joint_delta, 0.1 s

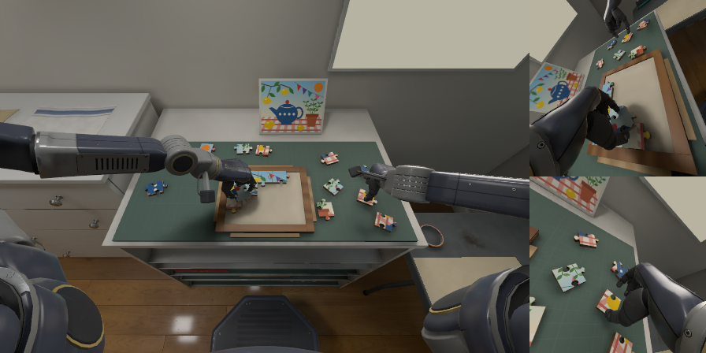R joints 67 97 -125 113 34 -49 96, 458 -322 52, 2 -1 -100, 94 -33 3, 32, tips 15 14 125, 15 79 125, 6 43 74, -10 40 66, -21 39 60. L joints 42 97 -118 104 98 -23 -12, 439 69 68, 1 -2 -100, -41 91 -2, 26, tips 15 -18 124, 15 -75 126, 6 -44 69, -10 -41 61, -21 -40 56. Torso joints 615. Base. Head 0 54. Camera 107 -1 607, 59 0 -81, 0 -100 0

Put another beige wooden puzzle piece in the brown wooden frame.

R504500498504498499502499t500500500i500499500m500500500l500500500 L472519483524296519793485t500496499i501504499m500500500r500500500l500500500 B500500500
